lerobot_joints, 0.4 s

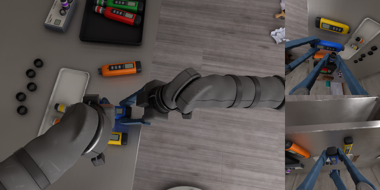R joints 60 18 -68 101 82 -83 32, 537 105 66, 25 53 -81, -91 41 -2, 34. L joints 107 46 -114 118 -131 71 -142, 569 171 123, 46 -11 -88, 35 94 6, 20. Camera 326 143 798, 31 -13 -94, -37 -93 1
{"right_j1.pos": 60.3, "right_j2.pos": 18.5, "right_j3.pos": -67.6, "right_j4.pos": 101.4, "right_j5.pos": 82.1, "right_j6.pos": -83.4, "right_j7.pos": 31.8, "right_grip.pos": 27, "left_j1.pos": 107.4, "left_j2.pos": 46.3, "left_j3.pos": -113.7, "left_j4.pos": 117.8, "left_j5.pos": -130.6, "left_j6.pos": 70.8, "left_j7.pos": -142.2, "left_grip.pos": 16}

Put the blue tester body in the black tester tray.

{"right_j1.pos": 58.7, "right_j2.pos": 23.9, "right_j3.pos": -61.3, "right_j4.pos": 94.5, "right_j5.pos": 95.5, "right_j6.pos": -77.4, "right_j7.pos": -4.9, "right_grip.pos": 0, "left_j1.pos": 108.2, "left_j2.pos": 49.4, "left_j3.pos": -113.4, "left_j4.pos": 124.4, "left_j5.pos": -122.4, "left_j6.pos": 64.9, "left_j7.pos": -158.5, "left_grip.pos": 0}
